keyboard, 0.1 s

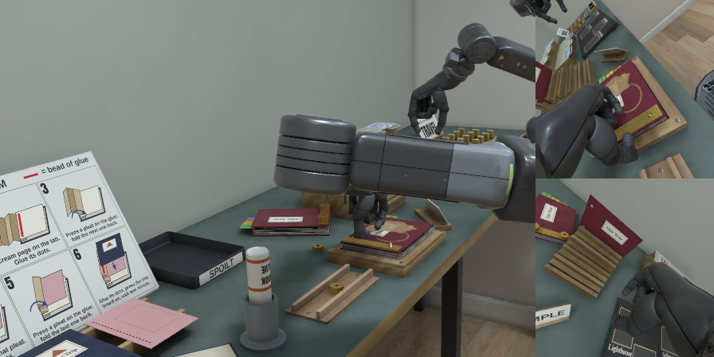R 361 303 1469, 0 100 0, -82 0 58, 20, tips 15 22 124, 15 71 125, 6 43 74, -10 40 66, -22 39 60. L 173 436 1137, 0 100 0, -58 0 -82, 20, tips 16 -23 107, 17 -71 108, 7 -43 75, -10 -40 66, -21 -39 60. Base. Camera 495, -2 26 96, 100 6 0

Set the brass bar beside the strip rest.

R> x1 L> f2 s1
